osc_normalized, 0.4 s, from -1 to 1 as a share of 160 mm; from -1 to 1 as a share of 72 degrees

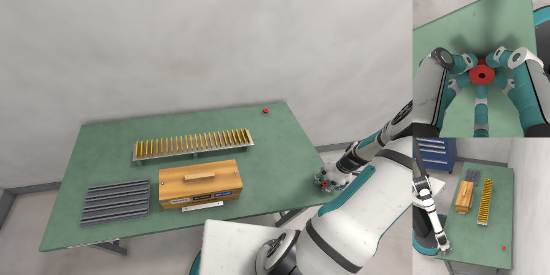R 438 -310 22, 0 0 -100, -51 86 0, 28, tips 0 -22 147, 22 -7 146, 13 18 146, -13 18 147, -20 -6 147. Base. Camera 17 194 827, 61 7 -79, 12 -99 0

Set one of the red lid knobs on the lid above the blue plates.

[-0.003, 0.017, 0.103, 0.000, 0.000, 0.000, 0.84, 0.000, 0.017, -0.008, -0.015, 0.007, -0.010, -0.012, -0.020, -0.014, 0.014, -0.016, -0.013, 0.021, 0.001, -0.011, 0.000, 0.000, 0.000]
